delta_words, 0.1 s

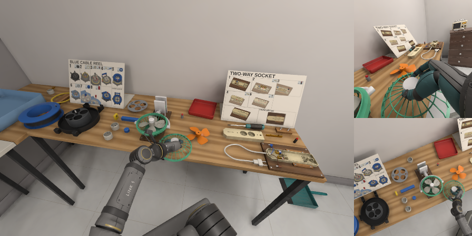R -9 522 453, 5 57 82, 100 0 -6, 23, tips 12 14 104, 13 62 105, 5 39 53. Base. Camera 600, 0 64 76, 100 0 0

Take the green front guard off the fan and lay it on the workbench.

R down 31 near 1 cw 1 tipleft 1 close 15t502516497i502484496m500500500 B500500500
